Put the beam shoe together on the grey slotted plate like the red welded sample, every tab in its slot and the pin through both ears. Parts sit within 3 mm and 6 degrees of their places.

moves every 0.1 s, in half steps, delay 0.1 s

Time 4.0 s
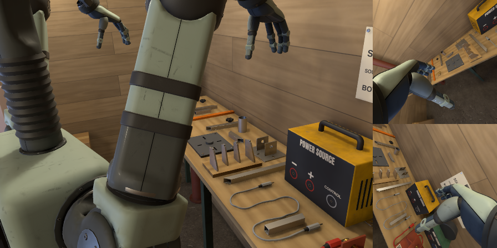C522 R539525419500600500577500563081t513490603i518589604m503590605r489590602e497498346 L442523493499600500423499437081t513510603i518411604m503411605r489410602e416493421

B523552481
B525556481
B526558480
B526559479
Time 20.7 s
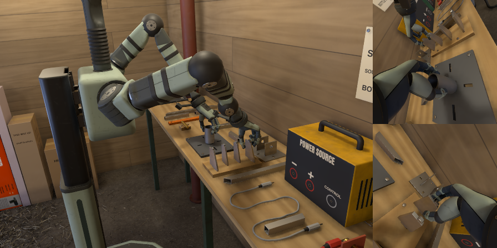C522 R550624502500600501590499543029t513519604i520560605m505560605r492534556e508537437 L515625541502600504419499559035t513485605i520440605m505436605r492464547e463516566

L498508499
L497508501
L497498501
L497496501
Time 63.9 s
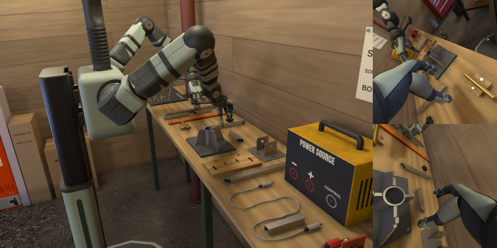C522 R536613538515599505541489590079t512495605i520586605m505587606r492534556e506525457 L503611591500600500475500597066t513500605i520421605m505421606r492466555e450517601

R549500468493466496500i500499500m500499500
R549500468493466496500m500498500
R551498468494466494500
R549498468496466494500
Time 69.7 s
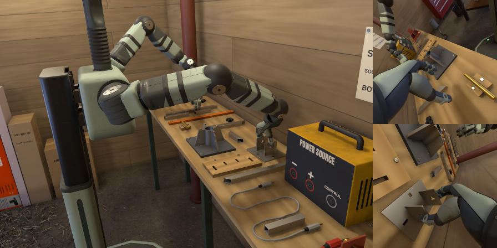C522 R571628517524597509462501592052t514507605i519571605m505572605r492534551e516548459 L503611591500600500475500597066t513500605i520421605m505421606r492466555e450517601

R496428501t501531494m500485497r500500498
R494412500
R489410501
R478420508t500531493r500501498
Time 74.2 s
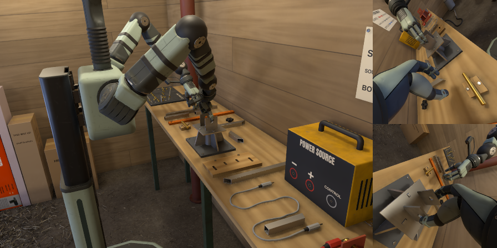C522 R516605543526596507469502595058t512504605i520575605m506575605r492536547e499515462 L499614593503600503442500581035t513486605i520439605m505438606r492466555e444512600

R536432487499500510500t500491499i500512499m500509500r500498505 L485506506504464495500t500495499i500505499m500506499r500500499
R562438479496498518500t500492500i500509500m500509500r500499507 L485508506504466495500t500498500i500502500m500502500r500500501
R584448471494498523500i500503500m499505500r500499505 L486510504503466497500t500495499i500502500m500502499r500499500
R588454470494498525500m499501500r500500504 L488508504504464499500t500498500i500499500m500499500r500500501
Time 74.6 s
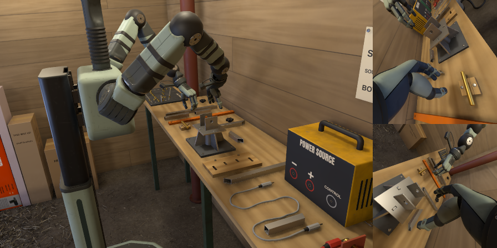C522 R529592539514599504468501595079t512494604i520586605m506586605r492534553e499515458 L496616595505600506422500563029t513482605i520441605m505441605r492466556e441509600

R578458474494498523500i500498500m500499500 L487508506504464499500
R556466479494498517500t500501500 L485508506503464497500
R532478485496500511500m500499500 L484506505505464497500
R513490494 L483506507505466497500
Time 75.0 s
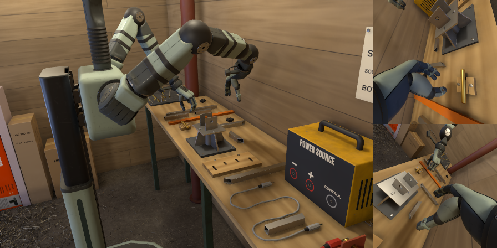C522 R542585534500600500467500594077t512495604i520584605m506585605r492534555e503520461 L493618597504599511408499538028t513481605i520440605m505441605r492466556e440507596

R501496498 L484508505505466497500
L485510506504464499500
L487508506504464499500
L488508504504466499500
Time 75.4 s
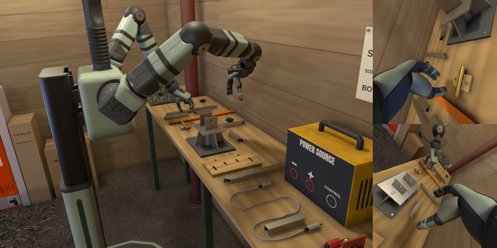C522 R543584534500600500467500594077t512495604i520584605m505584605r492534555e503520461 L490620598502599515401500512028t513481605i520440605m505441605r492466556e443506591

L486510504504464501500
L485508506504464501500
L485510506504466499500
L485516506506466500500
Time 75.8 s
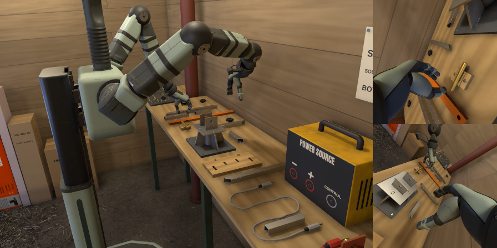C522 R543584534500600500467500594077t512495604i520584605m505584605r492534555e503520461 L487622600497598518401499485028t513481605i520440605m505441605r492466556e450506581

L490524505504468501500
L492534504502478501500
L495534503502488501500
L495520503
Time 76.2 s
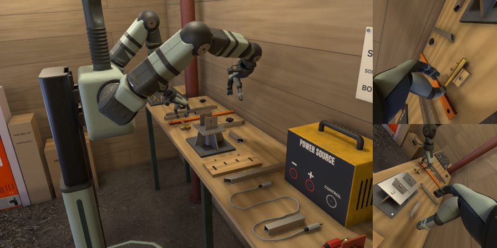C522 R543584534500600500467500594077t512495604i520584605m505584605r492534555e503520461 L485629601492598520405499468028t513481605i520440605m505441605r492466556e461513571

hold
L496498499
hold
hold
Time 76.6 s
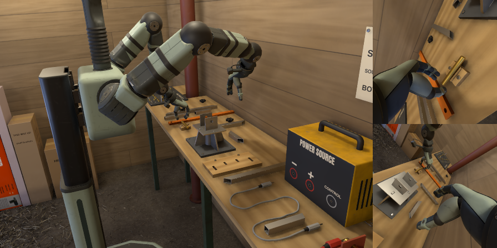C522 R543584534500600500467500594077t512495604i520584605m505584605r492534555e503520461 L485630601492598520405499468028t513481605i520440605m505441605r492466556e461514571

hold
hold
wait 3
L497500501
L499500504
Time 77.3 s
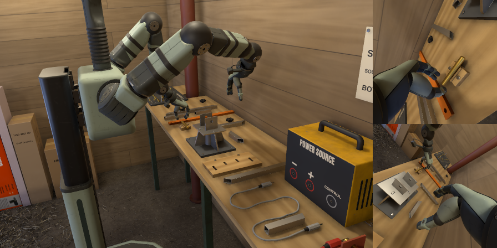C522 R543584534500600500467500594077t512495604i520584605m505584605r492534555e503520461 L485630601492598520405499468028t513481605i520440605m505441605r492466556e461514571

hold
hold
hold
L498512499
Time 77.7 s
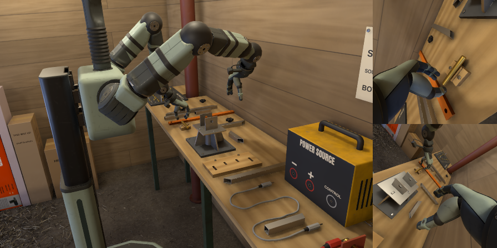C522 R543584534500600500467500594077t512495604i520584605m505584605r492534555e503520461 L485630602492598520405499468028t513481605i520440605m505441605r492466556e461514572

L497524501
L499528502
L499524502
L498512499
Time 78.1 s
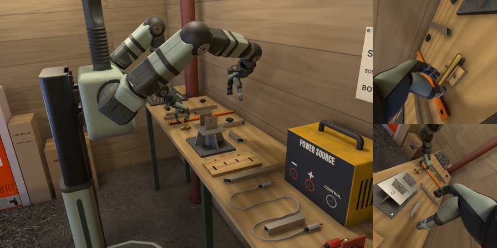C522 R543584534500600500467500594077t512495604i520584605m505584605r492534555e503520461 L485635602492598519405499468028t513481605i520440605m505441605r492466556e466519574

L496502499
hold
hold
hold
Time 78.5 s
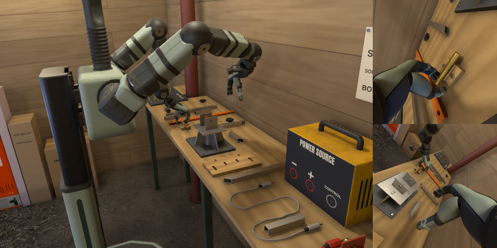C522 R543584534500600500467500594077t512495604i520584605m505584605r492534555e503520461 L485636602492598520405499468028t513481605i520440605m505441605r492466556e466519574

hold
Lt500491501i499504501m498504501
Lt501487499i499509498m498508497
Lt501486498i499509498m498508497
Lt502484496i499509497m500508496
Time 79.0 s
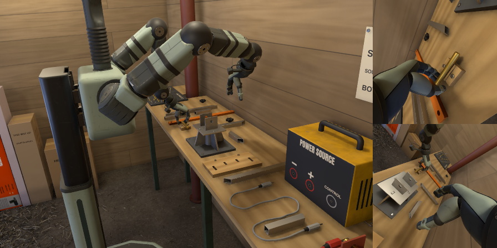C522 R543584534500600500467500594077t512495604i520584605m505584605r492534555e503520461 L485636602492598520405499468013t513472605i519446604m504446604r492466556e466519574

Lt502485496i499508497m500508497
Lt502483494i499508497m501508496
Lt501482493
Lm501508496
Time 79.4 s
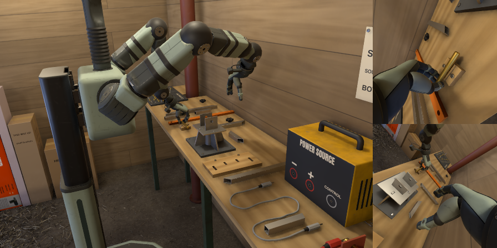C522 R543584534500600500467500594077t512495604i520584605m505584605r492534555e503520461 L485636602492598520405499468007t514468604i519449604m504450602r492466556e466519574

Lm500508496
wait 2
L498490499
L498480499
L498468499
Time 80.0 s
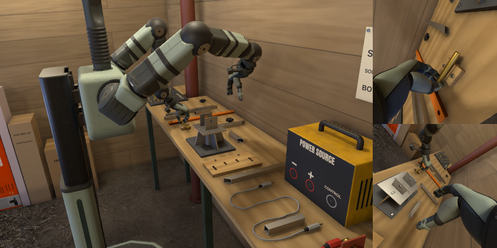C522 R543584534500600500467500594077t512495604i520584605m505584605r492534555e503520461 L485635602492598520405499468006t514468604i519449604m503450602r492466556e465518573

L500458500
L501452496
L504448489498500499500
L514452477496502499500
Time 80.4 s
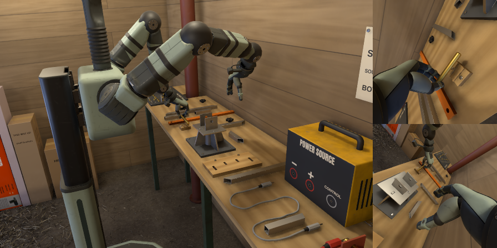C522 R543584534500600500467500594077t512495604i520584605m505584605r492534555e503520461 L486626601492598520405499468006t514468605i519449604m503450601r492466556e457509570

L522460465496504499500e470474471
L529468457496504499500e476480477
L533474452496504499500e481486487
L534478450497504497500e484490492
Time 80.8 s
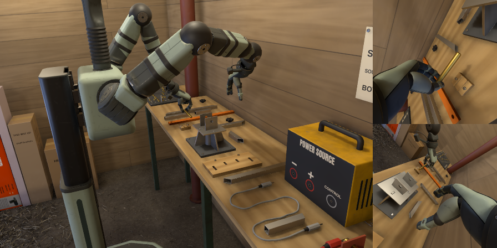C522 R543584534500600500467500594077t512495604i520584605m505584605r492534555e503520461 L491618593493598517405499470006t514468605i519449604m503450601r492466556e450503564

L534480448496504499500e485492499
L532480449496504499500e489494501
L532480449494504498500e494496492
L527484450496504499500e499500489
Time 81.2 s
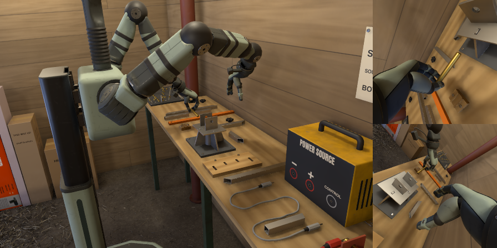C522 R543584534500600500467500594077t512495604i520584605m505584605r492534555e503520461 L499613582495599515404499473006t514468605i519449604m503450601r492466556e447502562

L522490453e505502497
L518494460498502499500e506504506
L511496466e508506509
L504498480e506504506
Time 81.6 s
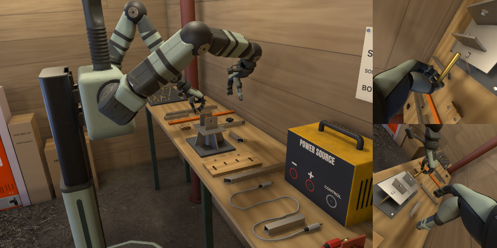C522 R543584534500600500467500594077t512495604i520584605m505584605r492534555e503520461 L505612572496599513403499475006t514468605i519449604m503450601r492466556e448502562

L500498494e505504504
Le503502503
hold
hold
L497498497
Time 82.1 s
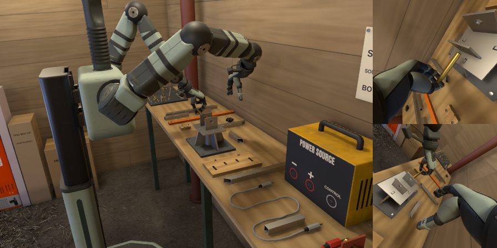C522 R543584534500600500467500594077t512495604i520584605m505584605r492534555e503520461 L505611571496599513403499475006t514468605i519449604m503450601r492466556e448502562

L498498493496498499500
L499498491494496498500
L501498492
L500498494498500499500
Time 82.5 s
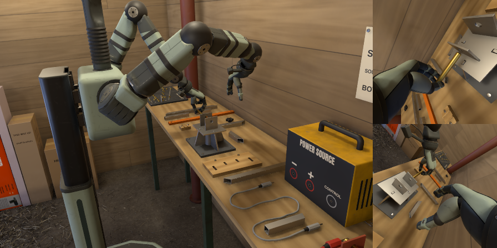C522 R543584534500600500467500594077t512495604i520584605m505584605r492534555e503520461 L505611569496599511404499473006t514468605i519449604m503450601r492466556e448502562

L500498494
L500498494
L499498496
L499498496
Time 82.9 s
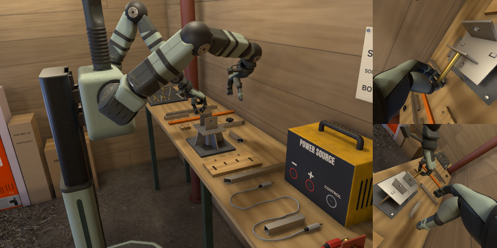C522 R543584534500600500467500594077t512495604i520584605m505584605r492534555e503520461 L506611568496599510404499474006t514468605i519449604m503450601r492466556e448502562

L501498492e508504509
L501498490e508506515
L501498490e508506513
L501498492e508506507
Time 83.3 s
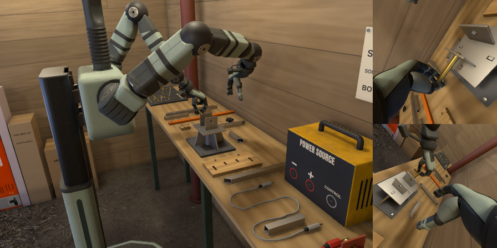C522 R543584534500600500467500594077t512495604i520584605m505584605r492534555e503520461 L507611566496599510404499474006t514468605i519449604m503450601r492466556e449503563

L499498489e506504500
L499500489
L501498490
L501498490
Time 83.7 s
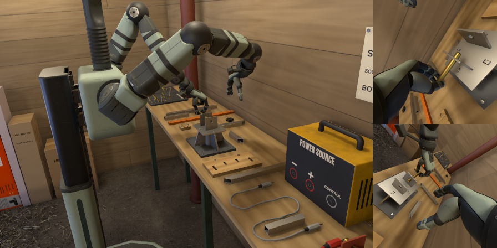C522 R543584534500600500467500594077t512495604i520584605m505584605r492534555e503520461 L507611564496599510404499474006t514468605i519449604m503450601r492466556e450503562

L501498490
L501498490
L501498490e508506503
L501498490e509506509
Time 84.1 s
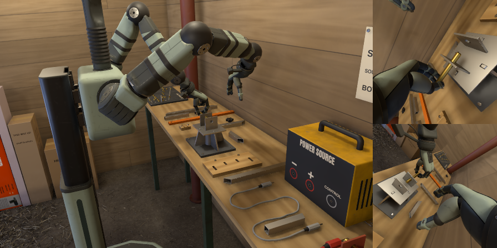C522 R543584534500600500467500594077t512495604i520584605m505584605r492534555e503520461 L508611561496599510404499474006t514468605i519449604m503450601r492466556e450504561

L501500490e511508512
L501500492e508508507
L501498490e506504500
L501496490
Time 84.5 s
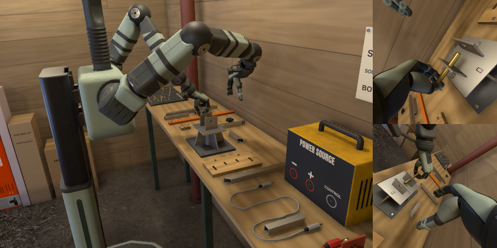C522 R543584534500600500467500594077t512495604i520584605m505584605r492534555e503520461 L509612559496599510404499474006t514468605i519449604m503450601r492466556e451504563

L501498490
L501500490
L501498490
L501498492
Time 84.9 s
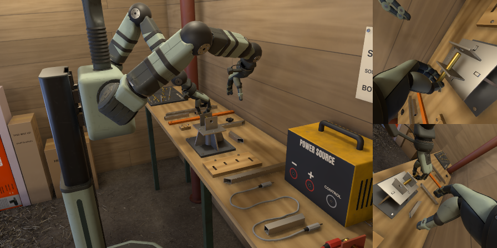C522 R543584534500600500467500594077t512495604i520584605m505584605r492534555e503520461 L510611557496599510404499474006t514468605i519449604m503450601r492466556e452505561

L500498494
L499498496
L499498496e506506508
L497498495e509508516
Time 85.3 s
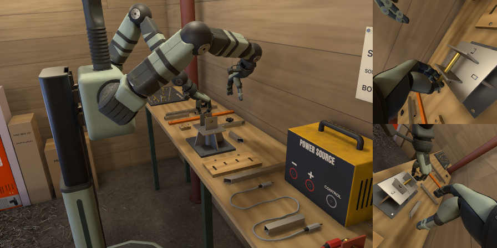C522 R543584534500600500467500594077t512495604i520584605m505584605r492534555e503520461 L510611555496599510404499474006t514468605i519449604m503450601r492466556e453505561

L499498496e509508516
L499500497e509506509
Le506504506
hold
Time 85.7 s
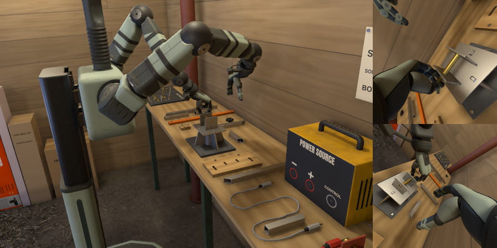C522 R543584534500600500467500594077t512495604i520584605m505584605r492534555e503520461 L511611554496599510404499474006t514468605i519449604m503450601r492466556e454506563

hold
L498498499t500491497i500504499m500504499
Lt499500500i500501500m500501500
Lt500501500i500499500m500499500
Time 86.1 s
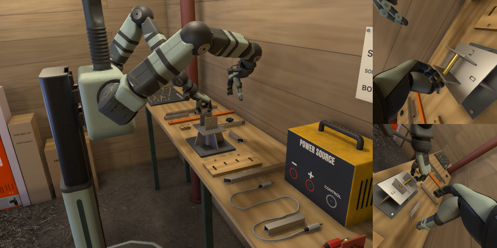C522 R543584534500600500467500594077t512495604i520584605m505584605r492534555e503520461 L511611554496599510404499474007t514469605i519448604m503450602r492466556e454506563

hold
Lt500500499i500499500m500499500
Li500499500m500499500
L492498512t500504500i500496500m500495500
